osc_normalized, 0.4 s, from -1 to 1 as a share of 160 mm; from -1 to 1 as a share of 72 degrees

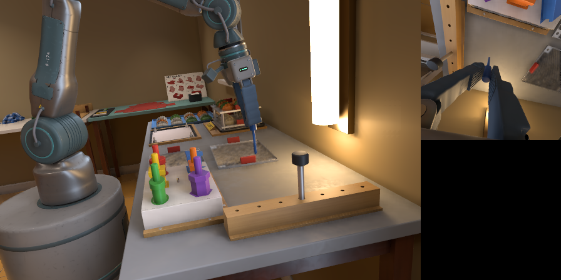R 495 -263 186, 17 -4 -98, 21 98 -1, 14. Base. Camera 197 -886 336, 28 92 -26, 94 -32 -11

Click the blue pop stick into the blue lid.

[-0.387, 0.416, 0.076, -0.003, -0.002, 0.018, 0.99, 0.000, 0.000, 0.000]
